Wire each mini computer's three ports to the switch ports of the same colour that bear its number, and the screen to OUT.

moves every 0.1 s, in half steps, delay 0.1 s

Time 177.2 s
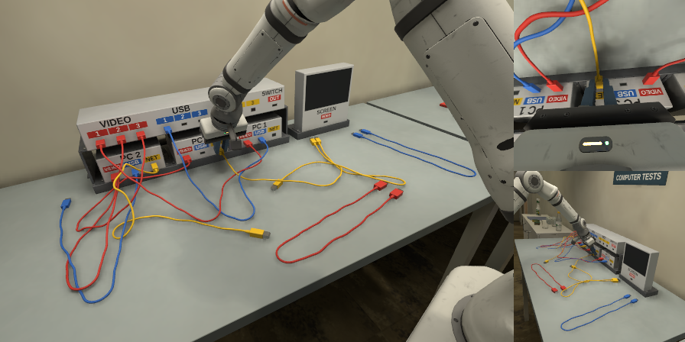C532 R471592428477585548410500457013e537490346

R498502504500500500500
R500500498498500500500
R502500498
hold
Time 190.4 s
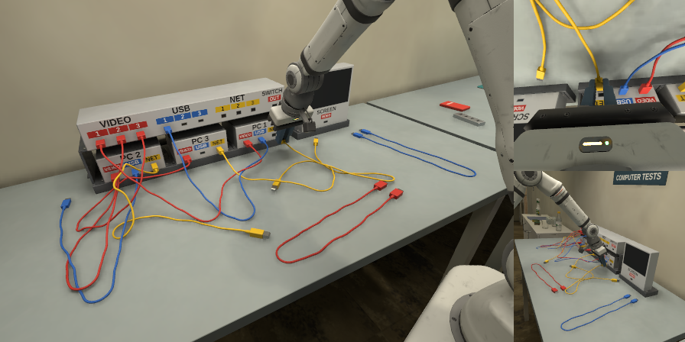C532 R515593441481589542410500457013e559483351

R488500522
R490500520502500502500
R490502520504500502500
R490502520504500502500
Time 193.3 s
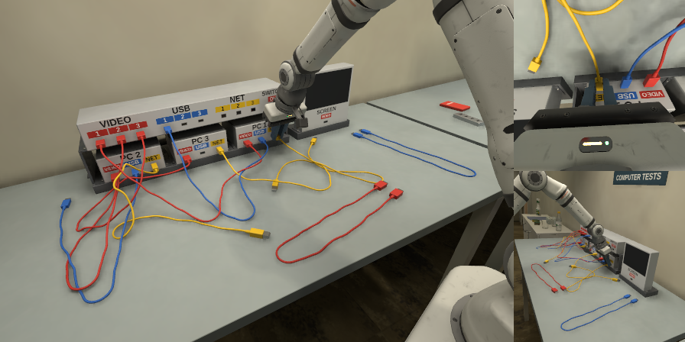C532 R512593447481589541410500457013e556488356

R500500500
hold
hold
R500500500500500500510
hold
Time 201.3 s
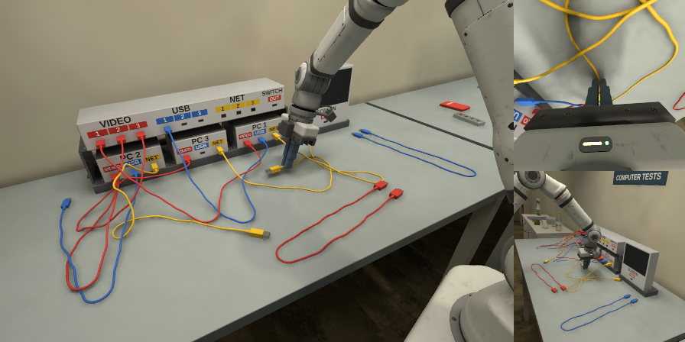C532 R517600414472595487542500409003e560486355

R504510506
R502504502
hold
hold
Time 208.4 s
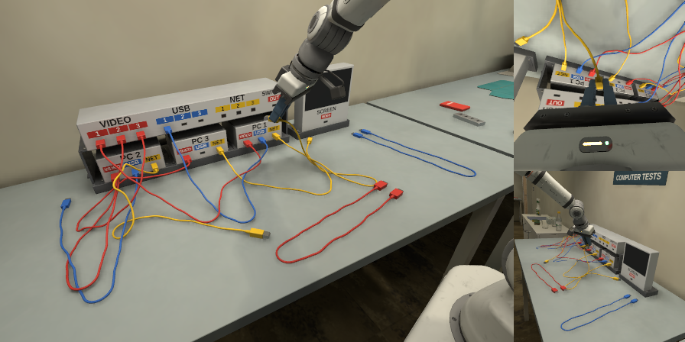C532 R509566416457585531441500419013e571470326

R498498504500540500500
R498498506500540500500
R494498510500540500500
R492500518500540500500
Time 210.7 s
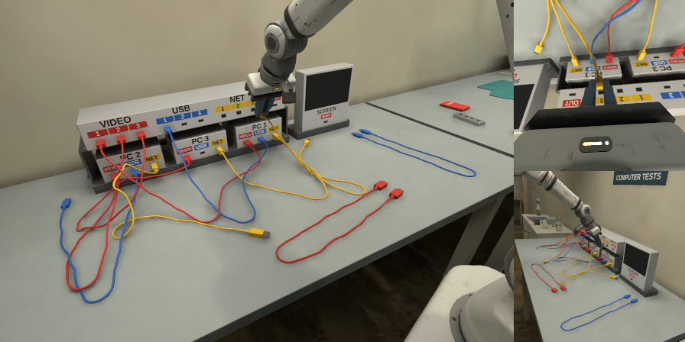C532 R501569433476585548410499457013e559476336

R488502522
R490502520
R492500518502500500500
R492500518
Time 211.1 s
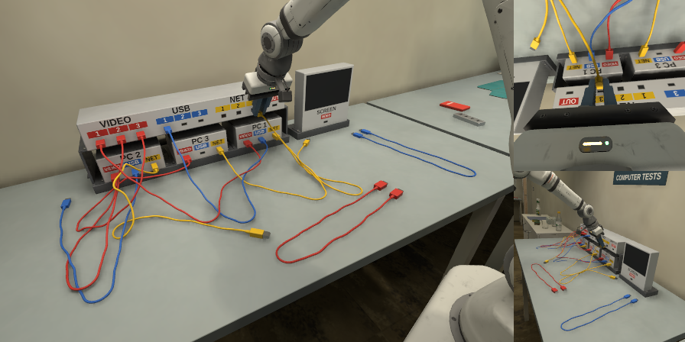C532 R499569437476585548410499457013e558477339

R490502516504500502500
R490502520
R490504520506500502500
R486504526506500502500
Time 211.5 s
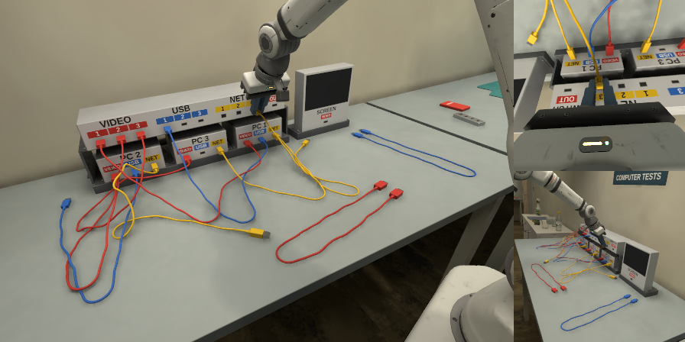C532 R498569439476584549410499457013e557479341

R486506528506500504500
R486506530506500504500
hold
R486506528
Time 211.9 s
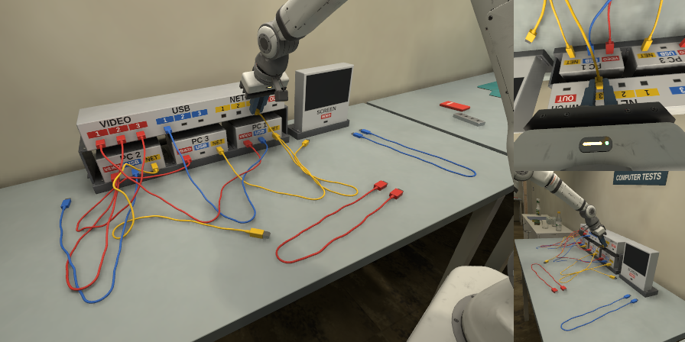C532 R497569440476584549410500457013e556479342

R490504522506500504500
R492502514502500502500
R496500508500500500500
R500500500498500500500
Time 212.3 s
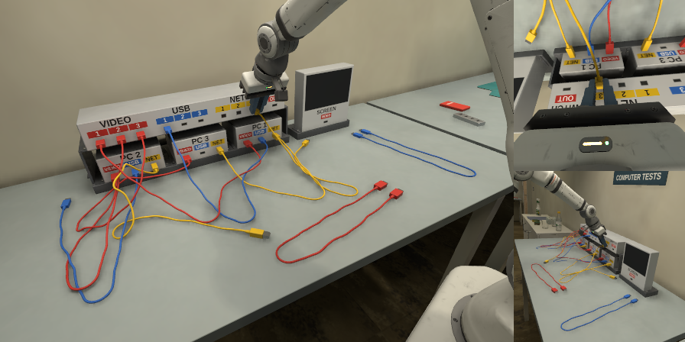C532 R497569440476584549410499457013e556479342

hold
R500500500500500500500
hold
hold
R500500500500500500512
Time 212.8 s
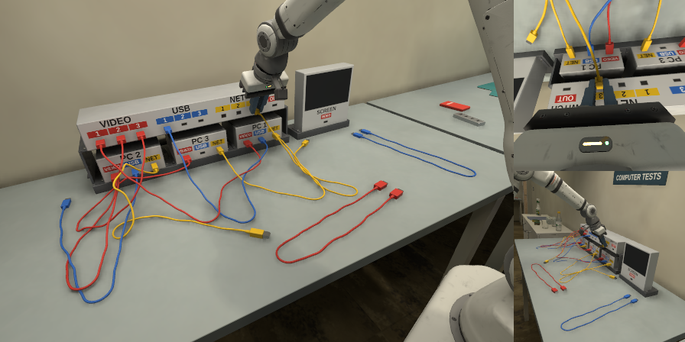C532 R497569440477585548410499457013e556479342

hold
hold
hold
R502498496
R506486488
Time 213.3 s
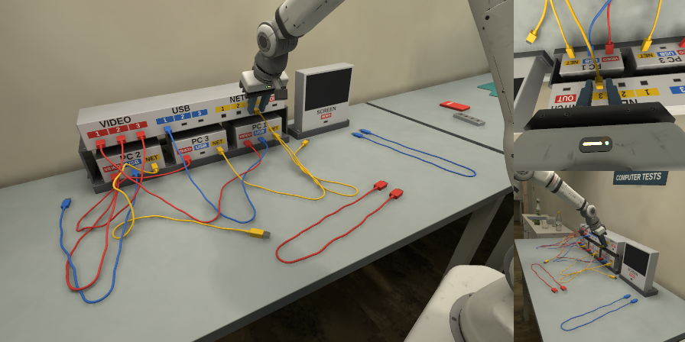C532 R497569440477585548410499457025e556479342

R512474476
R516460458500506498500
R518456442500512498500
R514462432500524498500
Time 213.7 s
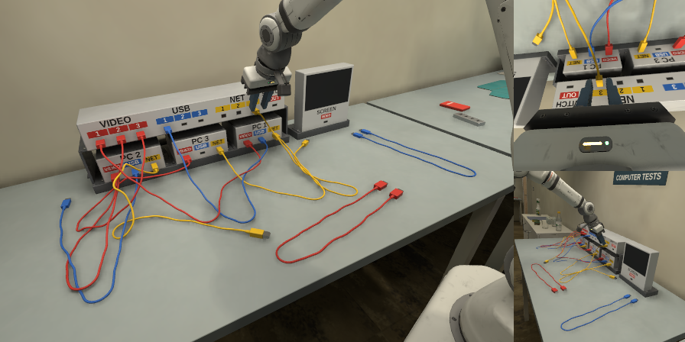C532 R499565436478585548409500458025e559476337

R508478428500534500500
R500496432500540500500
R494506438500540500500
R492510442500540500500
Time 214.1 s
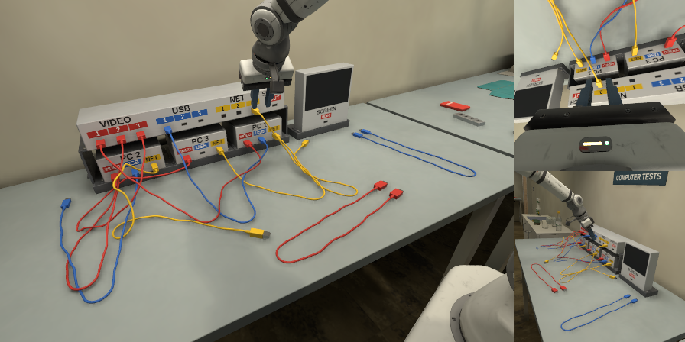C532 R501560422488585552402500478025e561471326

R492512444500542500500
R492514444500542500500
R492514444498542500500
R492514446498540500500
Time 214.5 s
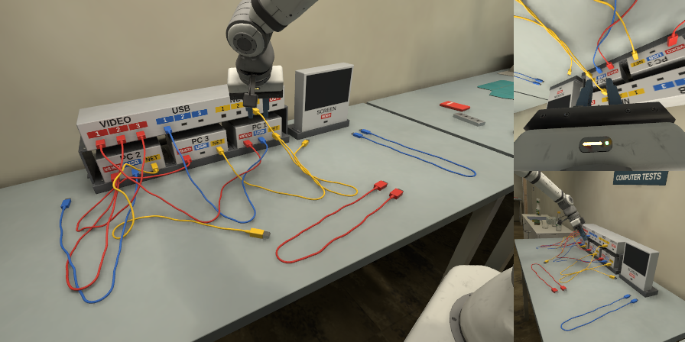C532 R499562410504584554400500506025e558471323

R492512446500540500500
R492514444500540500500
R492514444500540500500
R492514446500540500500
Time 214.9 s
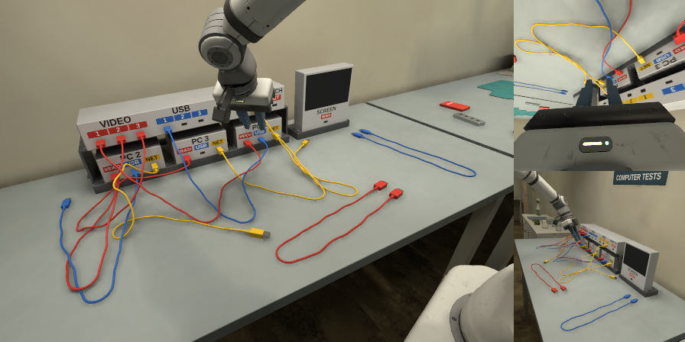C532 R497564399518584550406500534025e553472321

R492512446500542500500
R492514444498542500500
R492514444498540502500
R494514444500540500500
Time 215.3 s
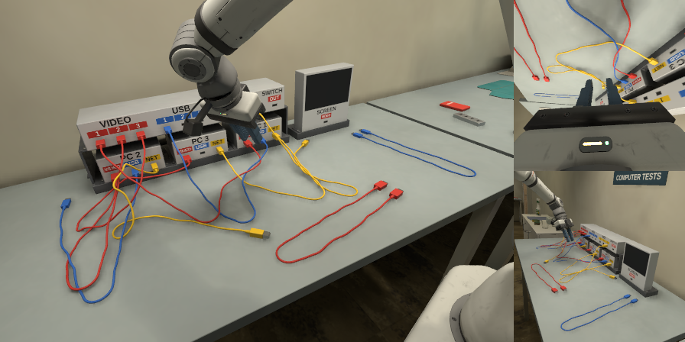C532 R495567388532585543419500559025e547475321

R494512444500540500500
R492514446500540500500
R492514446498540500500
R492514446498540500500
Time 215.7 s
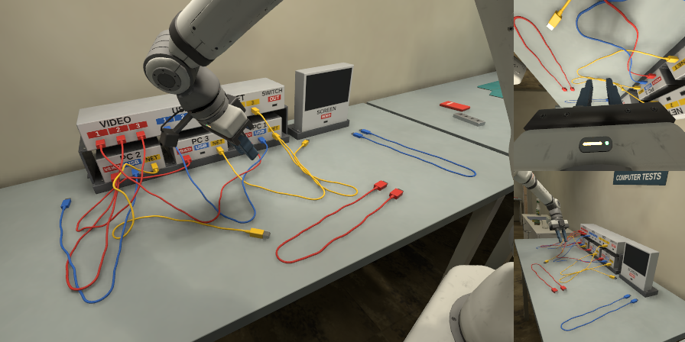C532 R494570377542585533439500579025e542477320

R492512446500540500500
R494514446500542500500
R492514446500542500500
R490516448500540500500
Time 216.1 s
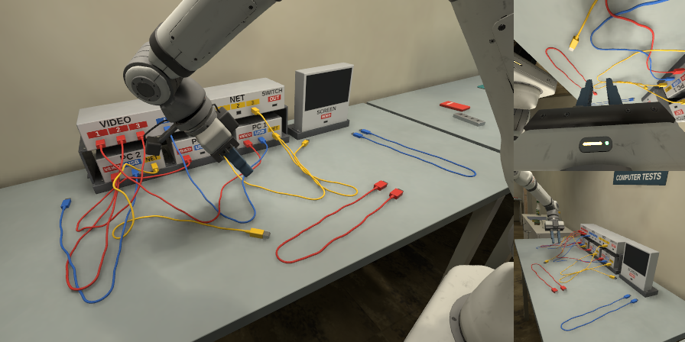C532 R492573366550585519464500593025e537479320

R490516448500540500500
R490518450498540502500
R488524456498538502500
R488540480500530500500
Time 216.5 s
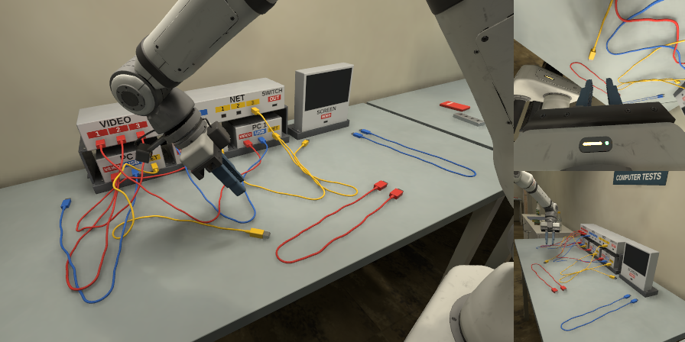C532 R490576356553585505491500600025e533482320

R488556502500520500500
R494558510
R500546506
R504524500
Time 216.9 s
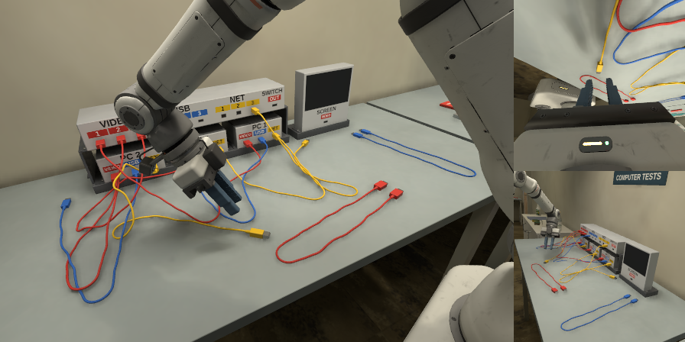C532 R487586354553585496507500600025e528486324

R502512502500500500500
hold
R500500500
hold
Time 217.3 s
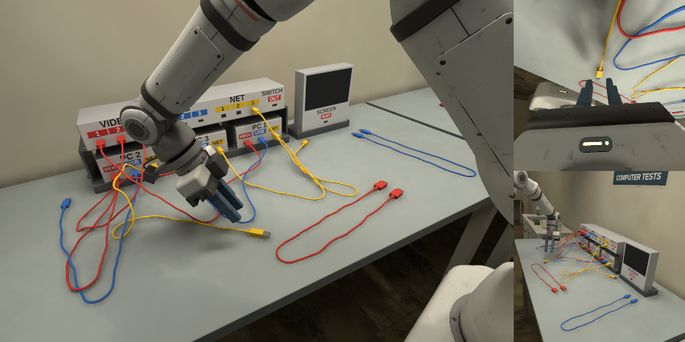C532 R488589354553585496507500600025e526487325

hold
R510508500500502500500
R522518500500506500500
R534528500500508500500
R536534500500510500500
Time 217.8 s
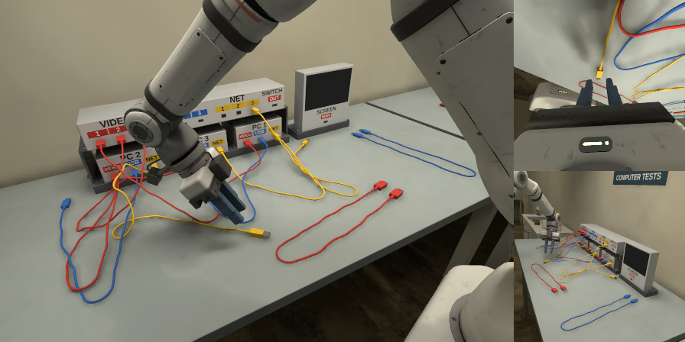C532 R490591354553585495509500600025e527487325

R528536498
R518536500502504500500
R508532500
R504526500
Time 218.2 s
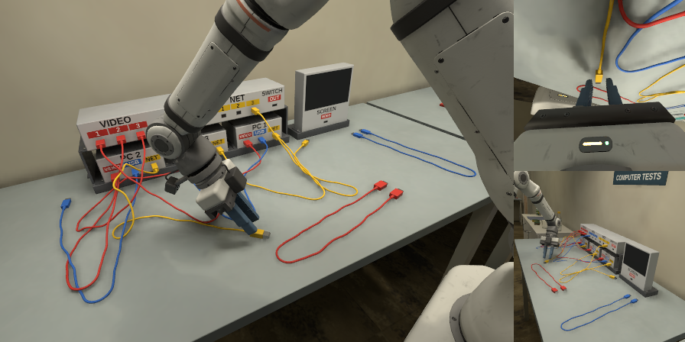C532 R496598354553585493513500599025e527488327

R500514500
R500506500
hold
R500500500500500500475
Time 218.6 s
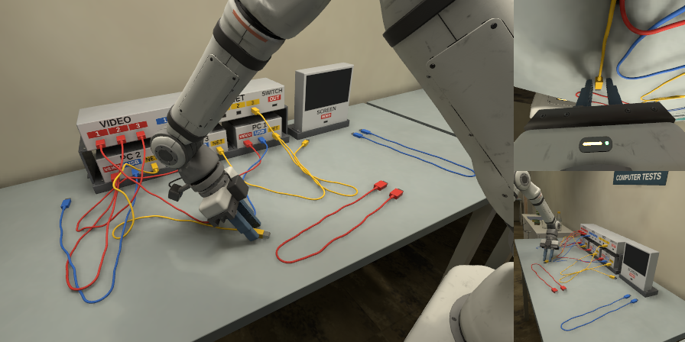C532 R496602354553585493514499599025e526489327

hold
hold
hold
hold
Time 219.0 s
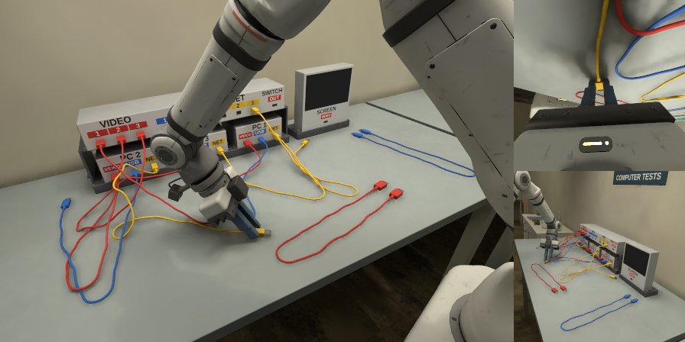C532 R496602354553585493514499599013e526489327

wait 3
R500482500
R500462502500498500500
R500440512500492500500
R498426524500484500500
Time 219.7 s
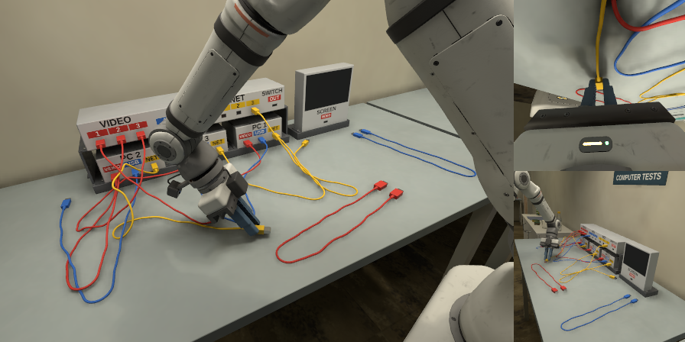C532 R496598354553585493513500599013e527488327

R494420538500472500500
R494420548500464500500
R494426554500460498500
R492428556500460498500
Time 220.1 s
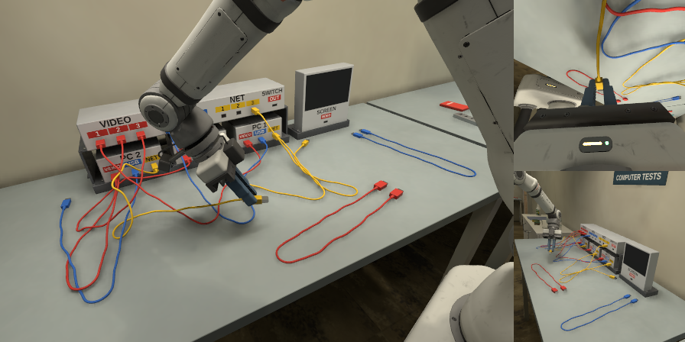C532 R495583361553585502496500600013e533483324

R492430556500460498500
R492430554500460500500
R494432556500458500500
R494432556502458500500
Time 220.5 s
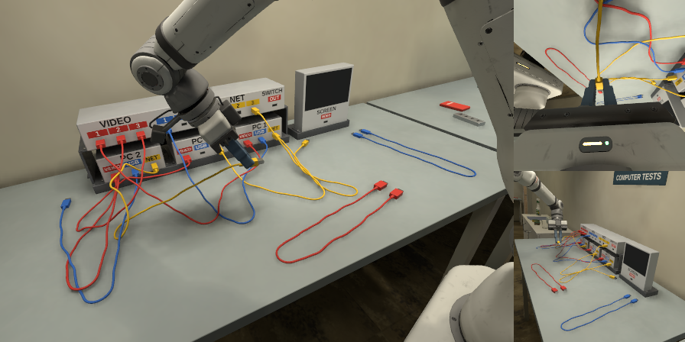C532 R494569372550585516469500595013e538480323

R494438554502460498500
R494442550502460500500
R496450548500460500500
R498456546500458500500
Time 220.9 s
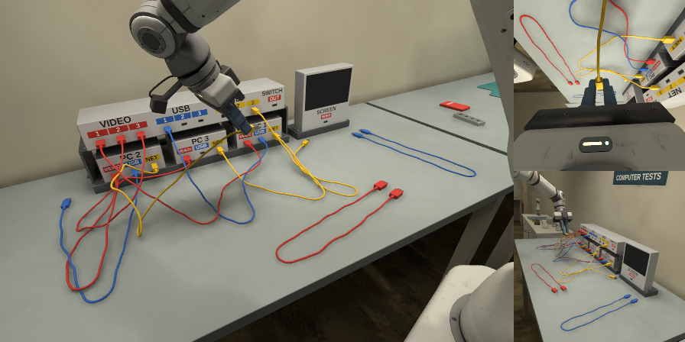C532 R493556383544585530443500582013e543477322

R498466544500460500500
R498474542502460500500
R502482538502460500500
R504488536500458500500
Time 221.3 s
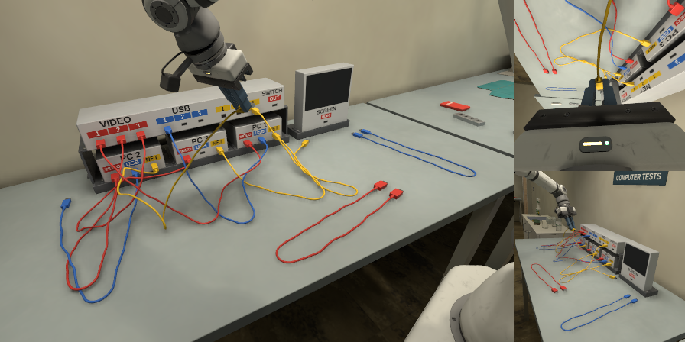C532 R492549392534585541422500563013e548474321

R504496532500458500500
R504502530500460500500
R506508528502460500500
R508514526500460500500
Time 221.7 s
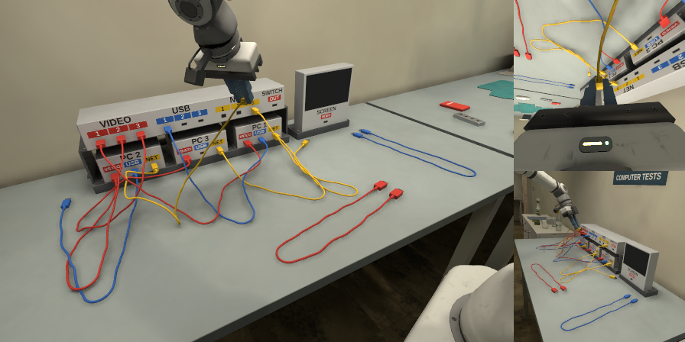C532 R493548399520584550407500538013e554472319

R510522524500460500500
R508528522500460500500
R508530522500460500500
R510532520500460500500
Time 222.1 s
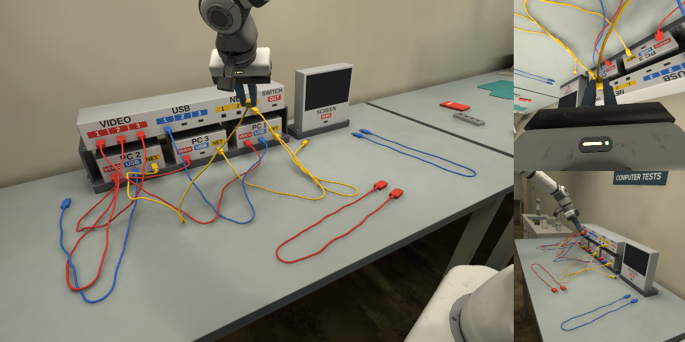C532 R495552404506584554401500510013e559470318

R512534520500458500500
R510534522500458500500
R508534526500460502500
R504536532500462502500
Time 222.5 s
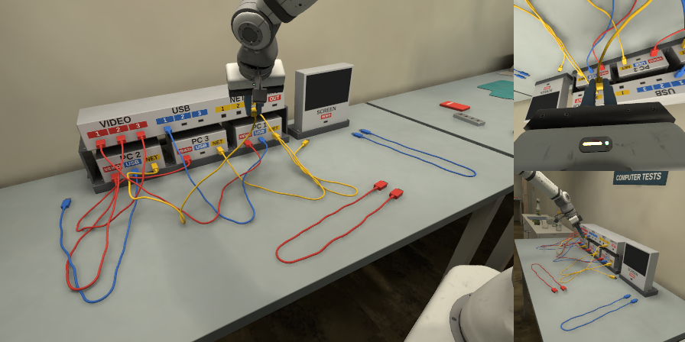C532 R497559408490584553402500482013e563469319

R496536542500466500500
R486534552502472500500
R478530558500484500500
R476520556500494500500
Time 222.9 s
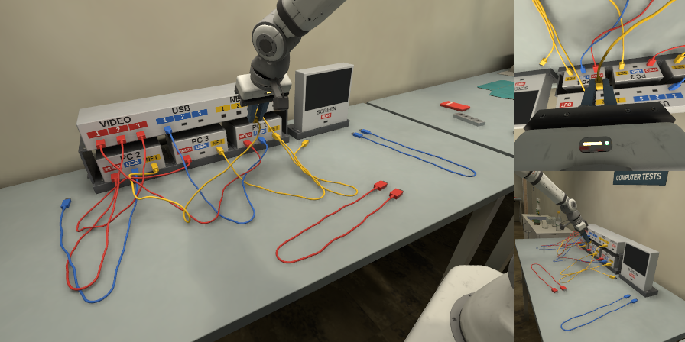C532 R496566416478584549409500459013e561471326

R476508548
R482504538
R490500522
R496500510
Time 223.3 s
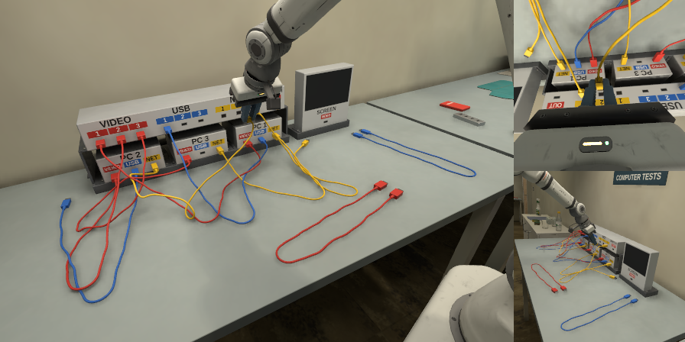C532 R492569426476584548410500457013e556475334

hold
hold
hold
hold
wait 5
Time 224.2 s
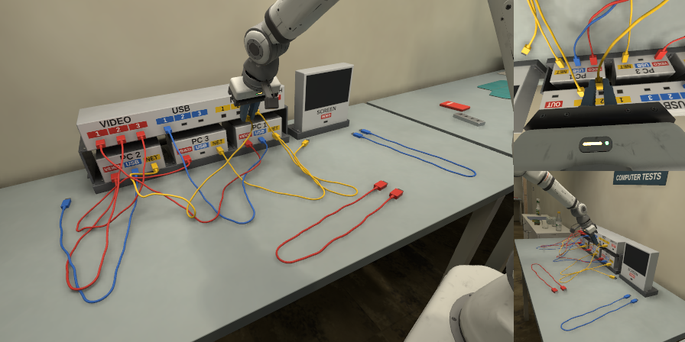C532 R491569428476584549410500457013e556476335

R494500508
R490500516
R488500520
R490498520
R490498518502500500500
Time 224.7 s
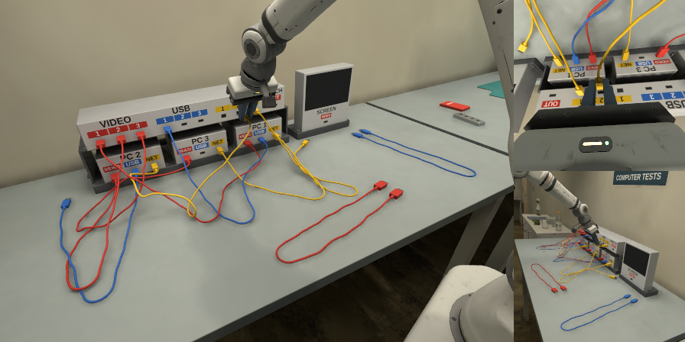C532 R490569430476584548410500457013e554477337

R490502518
R490502516504500502500
R492502518
R490504520506500504500
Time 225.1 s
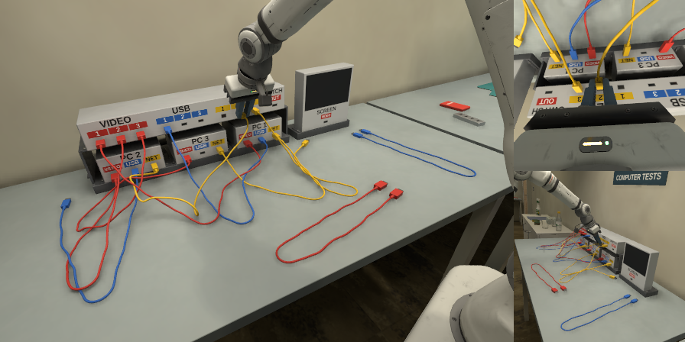C532 R488569433476584549410500457013e553479339

R488504524
R486506528506500504500
R484506530506500504500
R486506528
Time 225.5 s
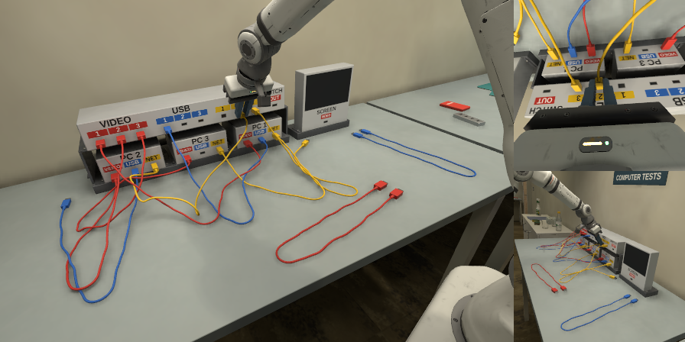C532 R488569435476583550410500457013e552480340

R486506526
R490504520504498502500
R494502512502498502500
R498500504500500500500
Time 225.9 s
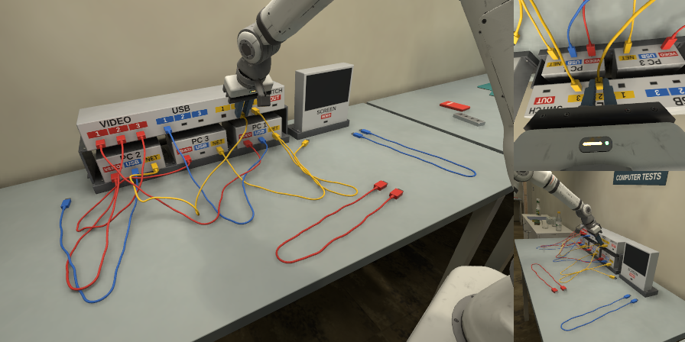C532 R487569435476583550410500457013e552480340

R500498498498500500500
R502498496
hold
hold
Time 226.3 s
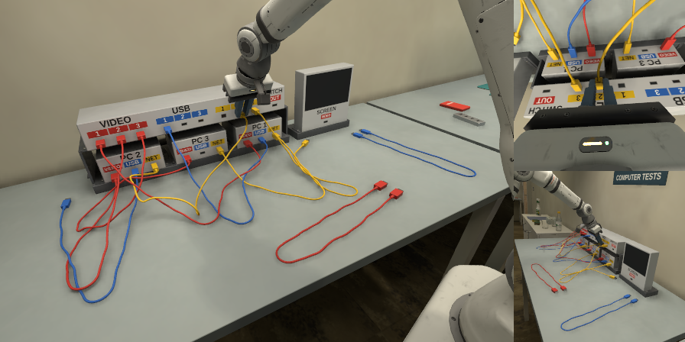C532 R487569435476584549410500457013e552479340

R500498496500500500511
hold
hold
hold
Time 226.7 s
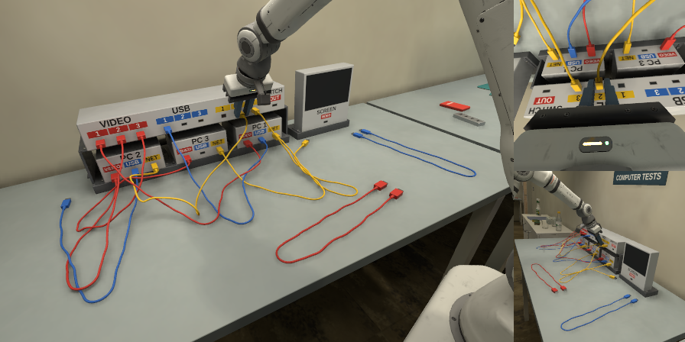C532 R487569435476584549410500457021e552479340

R502498498
R506488490
R514474478
R528458466
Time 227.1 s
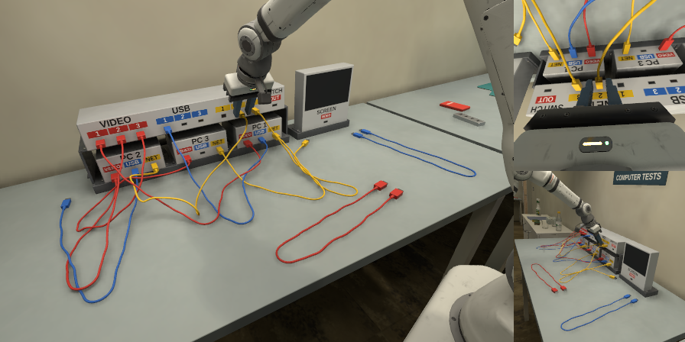C532 R488567433476584549410500457024e553479339

R544452464500498498500
R570468480500496498500
R590490502500494498500
R602512521498494500500
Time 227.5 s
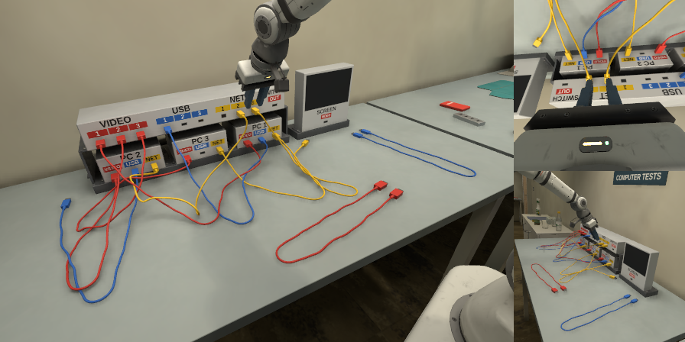C532 R499560428476584549411500455024e560473331

R604520531498494500500
R604526537500494500500
R606526539500494500500
R606528537500494498500
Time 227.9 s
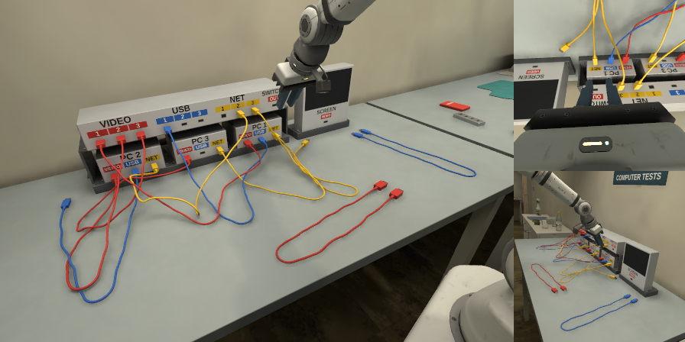C532 R520564434473584547413500451024e568472331

R604526537500494498500
R604526535500494498500
R604526537500492500500
R604528537500492500500
